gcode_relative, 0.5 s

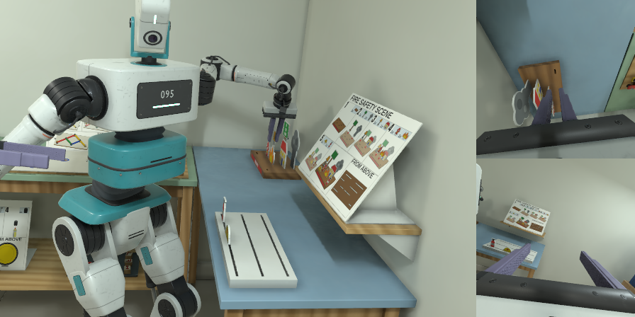R 276 -421 344, 70 71 -7, 71 -68 21, 128. L 76 675 172, -29 28 -92, -69 -72 0, 18. Base. Camera 1070 -884 639, -57 77 -29, 78 62 9

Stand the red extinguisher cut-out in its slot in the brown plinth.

T2 G91 G1 X57.5 Y-106.8 Z7.1 A-6.2 B-7.0 C0.4 S22.5
